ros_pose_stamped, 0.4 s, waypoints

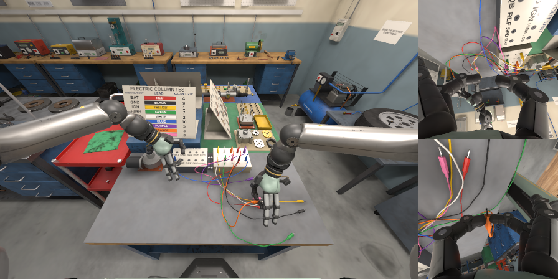R 363 -195 113, -38 24 -89, -91 -26 32, 4, tips 0 -12 128, 23 79 145, 0 9 130, -23 86 142. L 528 116 201, 3 -60 -80, 97 -18 17, 22, tips 0 21 129, 23 -102 129, 0 -19 130, -23 -103 129. Base. Head 0 44. Camera 139 0 690, 72 0 -70, 0 -100 0
right_pose: {position: {x: 0.3631, y: -0.1950, z: 0.1131}, orientation: {x: 0.760, y: -0.608, z: -0.228, w: 0.025}}
right_gripper: {position: 0.0039}
right_thumb: {thumb_x: 0.0000, thumb_y: -0.0124, thumb_z: 0.1278}
right_index: {index_x: 0.0230, index_y: 0.0788, index_z: 0.1448}
right_middle: {middle_x: 0.0000, middle_y: 0.0092, middle_z: 0.1298}
right_ring: {ring_x: -0.0230, ring_y: 0.0856, ring_z: 0.1418}
left_pose: {position: {x: 0.5275, y: 0.1163, z: 0.2013}, orientation: {x: 0.747, y: 0.585, z: -0.184, w: 0.258}}
left_gripper: {position: 0.0219}
left_thumb: {thumb_x: 0.0000, thumb_y: 0.0208, thumb_z: 0.1287}
left_index: {index_x: 0.0230, index_y: -0.1025, index_z: 0.1293}
left_middle: {middle_x: 0.0000, middle_y: -0.0189, middle_z: 0.1305}
left_ring: {ring_x: -0.0230, ring_y: -0.1025, ring_z: 0.1293}
base: {forward: 0.0000, left: 0.0000, turn_left: 0.000}
head: {pan: -0.001, tilt: 0.768}

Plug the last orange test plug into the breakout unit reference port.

right_pose: {position: {x: 0.4032, y: -0.1050, z: 0.1331}, orientation: {x: 0.746, y: -0.569, z: -0.346, w: 0.015}}
right_gripper: {position: 0.0000}
right_thumb: {thumb_x: 0.0000, thumb_y: 0.0033, thumb_z: 0.1166}
right_index: {index_x: 0.0230, index_y: 0.0779, index_z: 0.1452}
right_middle: {middle_x: 0.0000, middle_y: -0.0166, middle_z: 0.1096}
right_ring: {ring_x: -0.0230, ring_y: 0.0836, ring_z: 0.1421}
left_pose: {position: {x: 0.4775, y: 0.0864, z: 0.2313}, orientation: {x: 0.794, y: 0.460, z: -0.223, w: 0.329}}
left_gripper: {position: 0.0223}
left_thumb: {thumb_x: 0.0000, thumb_y: 0.0212, thumb_z: 0.1292}
left_index: {index_x: 0.0230, index_y: -0.1025, index_z: 0.1296}
left_middle: {middle_x: 0.0000, middle_y: -0.0187, middle_z: 0.1303}
left_ring: {ring_x: -0.0230, ring_y: -0.1018, ring_z: 0.1294}
base: {forward: -0.0003, left: 0.0001, turn_left: 0.000}
head: {pan: -0.003, tilt: 0.769}
